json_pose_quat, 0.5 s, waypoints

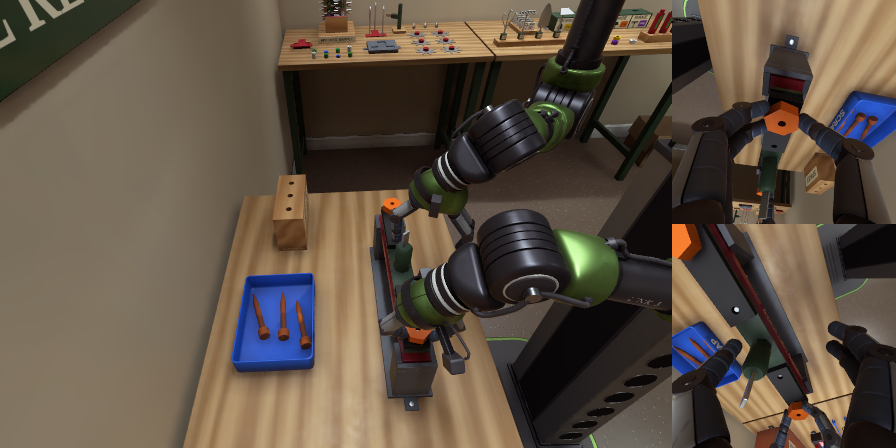R 359 2 196, 0 -1 -100, -94 33 0, 95, tips 0 -57 146, 12 55 147, -12 55 147. L 404 164 175, 0 -24 -97, 99 11 -3, 27, tips 0 21 144, 12 -23 146, -12 -23 145. Base. Camera 513 455 684, 2 -72 -69, -100 1 -3
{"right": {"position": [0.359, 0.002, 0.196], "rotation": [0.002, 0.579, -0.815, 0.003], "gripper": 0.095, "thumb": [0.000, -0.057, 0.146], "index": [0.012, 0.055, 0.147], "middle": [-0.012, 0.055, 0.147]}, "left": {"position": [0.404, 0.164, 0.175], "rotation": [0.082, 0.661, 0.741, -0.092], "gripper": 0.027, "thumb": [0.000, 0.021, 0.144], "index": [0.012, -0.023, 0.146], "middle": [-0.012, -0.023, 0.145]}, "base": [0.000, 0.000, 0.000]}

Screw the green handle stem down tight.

{"right": {"position": [0.329, 0.025, 0.196], "rotation": [0.000, 0.617, -0.787, 0.000], "gripper": 0.096, "thumb": [0.000, -0.057, 0.145], "index": [0.012, 0.056, 0.146], "middle": [-0.012, 0.056, 0.146]}, "left": {"position": [0.404, 0.163, 0.175], "rotation": [0.083, 0.660, 0.741, -0.091], "gripper": 0.013, "thumb": [0.000, -0.007, 0.130], "index": [0.012, 0.001, 0.137], "middle": [-0.012, 0.002, 0.135]}}
